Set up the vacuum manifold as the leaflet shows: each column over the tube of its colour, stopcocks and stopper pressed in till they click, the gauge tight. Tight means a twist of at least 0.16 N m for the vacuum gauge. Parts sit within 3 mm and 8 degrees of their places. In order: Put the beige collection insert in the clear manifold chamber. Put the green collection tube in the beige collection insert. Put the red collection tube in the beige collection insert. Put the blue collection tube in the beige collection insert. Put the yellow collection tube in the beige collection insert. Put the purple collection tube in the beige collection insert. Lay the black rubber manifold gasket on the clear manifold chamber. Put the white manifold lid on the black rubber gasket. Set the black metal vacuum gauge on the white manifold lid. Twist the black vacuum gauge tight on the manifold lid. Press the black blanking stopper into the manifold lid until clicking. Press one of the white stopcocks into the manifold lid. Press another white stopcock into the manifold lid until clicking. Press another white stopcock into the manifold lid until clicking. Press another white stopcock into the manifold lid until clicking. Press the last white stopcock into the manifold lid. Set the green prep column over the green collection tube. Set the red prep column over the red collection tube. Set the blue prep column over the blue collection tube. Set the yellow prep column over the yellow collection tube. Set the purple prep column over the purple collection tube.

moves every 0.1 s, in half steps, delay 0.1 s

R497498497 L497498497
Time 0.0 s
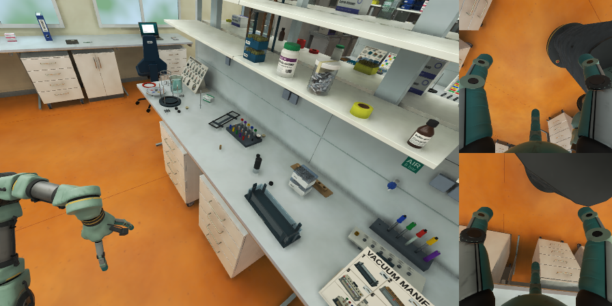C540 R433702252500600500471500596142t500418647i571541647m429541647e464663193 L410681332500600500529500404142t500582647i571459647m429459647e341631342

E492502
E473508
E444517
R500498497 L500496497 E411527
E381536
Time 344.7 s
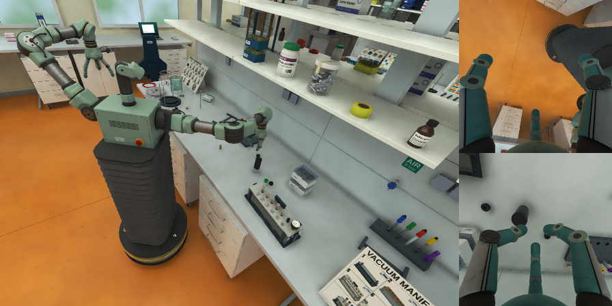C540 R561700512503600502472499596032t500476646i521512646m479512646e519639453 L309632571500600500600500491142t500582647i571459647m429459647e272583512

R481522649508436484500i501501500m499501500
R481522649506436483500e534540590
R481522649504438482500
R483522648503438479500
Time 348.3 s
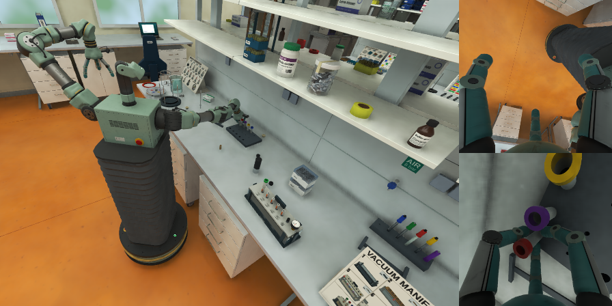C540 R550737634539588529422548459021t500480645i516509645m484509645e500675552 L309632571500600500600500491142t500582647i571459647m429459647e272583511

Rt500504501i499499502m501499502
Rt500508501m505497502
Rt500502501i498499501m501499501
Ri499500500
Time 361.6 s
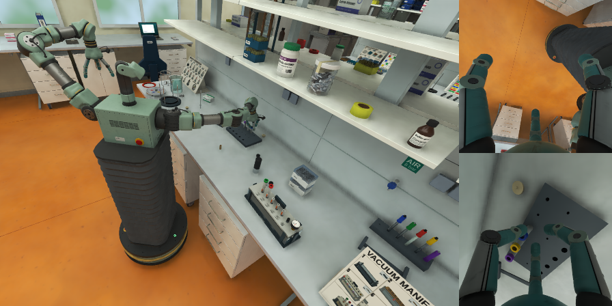C540 R569720600525595520424532443033t500476647i521512647m479512647e520661526 L309632572500600500600500491142t500582647i571459647m429459647e272583511

R498504546502486496500
hold
R498496504
R498496499501500498500
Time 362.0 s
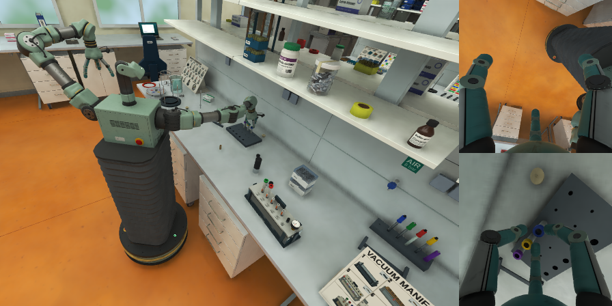C540 R569721606525594522428534439033t500476647i521512647m479512647e516662533 L309632571500600500600500491142t500582647i571459647m429459647e272583511

hold
hold
R496514498
R497532496
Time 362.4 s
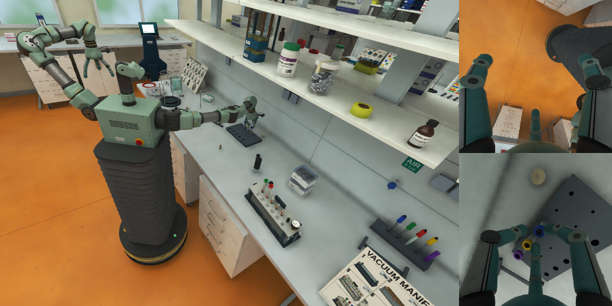C540 R569722607526594522428534439033t500476647i521512647m479512647e516662534 L309632571500600500600500491142t500582647i571459647m429459647e272583511

R497552496
R497560496t500503500i497499500m503498500
R496558498t500504499i495497498m505497498
R496548498t500502500i498499500m502499500
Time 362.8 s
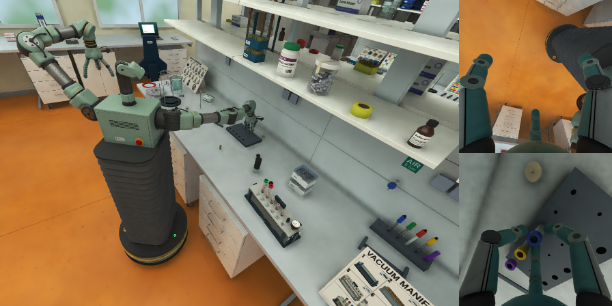C540 R569732606525594522428534439028t500478646i519511647m481511647e514667535 L309632571500600500600500491142t500582647i571459647m429459647e272583511

R497530496i499500500
R497518496
hold
hold
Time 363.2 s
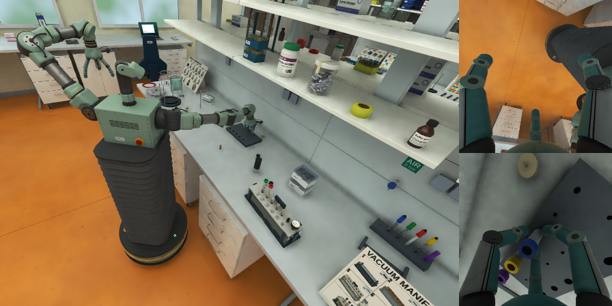C540 R569737607525594522428534439027t500478647i518511647m481511647e513670537 L309632571500600500600500491142t500582647i571459647m429459647e272583511

hold
Rt500504500i496498500m505497500
Rt500505500i496497500
Rt500505500i496497500m506497499
Rt500505500i495497500m505497499
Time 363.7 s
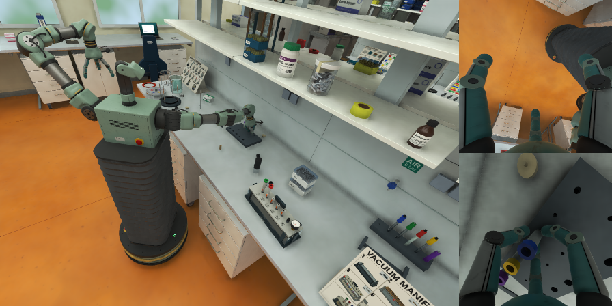C540 R569737607526594522428534439019t500482647i515509647m485509647e513670537 L309632571500600500600500491142t500582647i571459647m429459647e272583511

Rt500501499i498499499m502499499
Rt500503498i494497497m506497497
Rt500507496i490494494m511494494
Rt500509496i488493493m513493493
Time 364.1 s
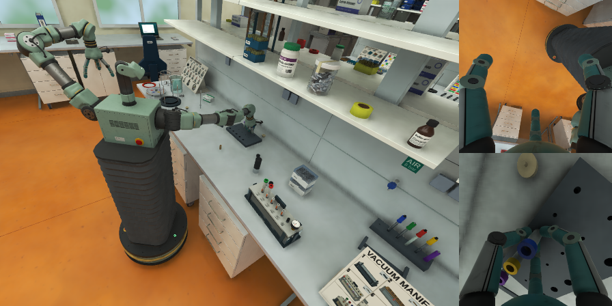C540 R569737606526594522428534439015t500484646i514508647m487507646e513670537 L309632571500600500600500491142t500582647i571459647m429459647e272583511

hold
Rt500507497
hold
hold
hold
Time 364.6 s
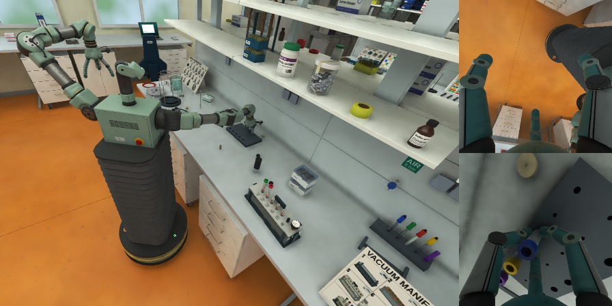C540 R569737606525594522428534439013t500485646i514507646m487507646e513670537 L309632571500600500600500491142t500582647i571459647m429459647e272583511

hold
R495494496
hold
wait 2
R496482498
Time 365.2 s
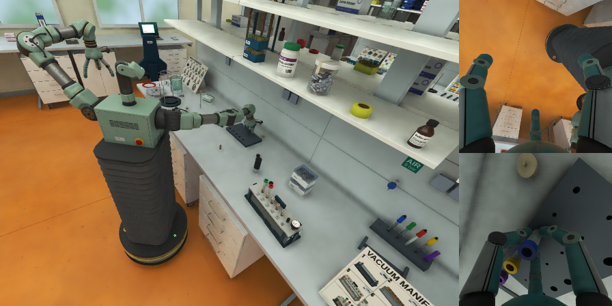C540 R569737606526594522428534439013t500485646i514507646m487507646e513670536 L309632571500600500600500491142t500582647i571459647m429459647e272583511

R496464498
R496438498
R495420496
R498418490
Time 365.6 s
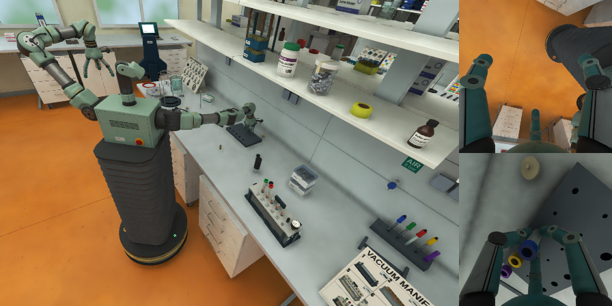C540 R569731606526594522428534439013t500485646i514507646m487507646e515665534 L309632571500600500600500491142t500582647i571459647m429459647e272583511

R499428484500502500500
R505444458499508502500
R510456429500516504500
R517464397499524506500
